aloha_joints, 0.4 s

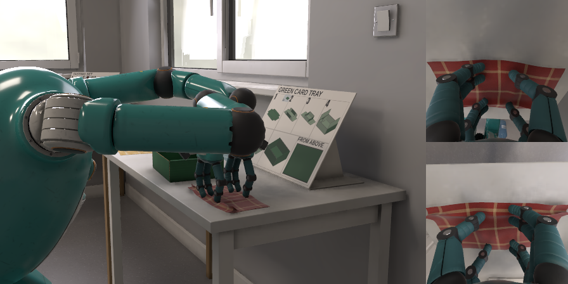R joints 112 50 -66 113 86 -95 -9, 462 -49 17, 4 1 -100, -11 99 0, 40, tips 0 -30 145, 12 27 146, -12 28 146. L joints 131 34 -89 77 -77 81 -14, 549 -36 17, -3 0 -100, 10 -99 0, 41, tips 0 29 145, 12 -28 146, -12 -29 146. Torso joints 272. Base. Camera 15 -1206 365, 36 92 -17, 93 -36 -1
[2.284, 0.588, -1.561, 1.341, -1.345, 1.418, -0.248, 0.32, 0.000, 0.029, 0.145, 0.012, -0.028, 0.146, -0.012, -0.029, 0.146, 1.948, 0.873, -1.156, 1.970, 1.502, -1.656, -0.159, 0.32, 0.000, -0.030, 0.145, 0.012, 0.027, 0.146, -0.012, 0.028, 0.146, 0.272, 0.000, 0.000, 0.000]

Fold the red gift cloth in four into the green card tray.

[2.278, 0.587, -1.562, 1.340, -1.344, 1.414, -0.251, 0.20, 0.000, 0.019, 0.143, 0.012, -0.021, 0.145, -0.012, -0.021, 0.145, 1.943, 0.872, -1.160, 1.969, 1.501, -1.655, -0.159, 0.27, 0.000, -0.024, 0.144, 0.012, 0.024, 0.146, -0.012, 0.024, 0.145, 0.271, 0.000, 0.000, 0.000]
